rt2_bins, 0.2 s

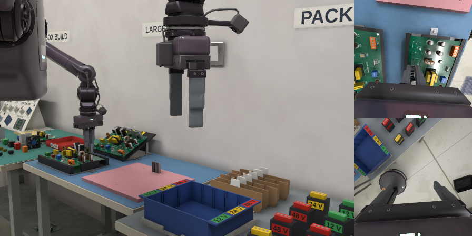R 389 -423 322, 0 0 -100, 0 -100 0, 110. L 245 510 68, 0 0 -100, -83 -55 0, 11. Base. Camera 230 -999 409, 24 96 -16, 97 -24 0

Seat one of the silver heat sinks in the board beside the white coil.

0 128 128 128 128 128 128 0 127 129 125 129 128 126 238 128 128 128
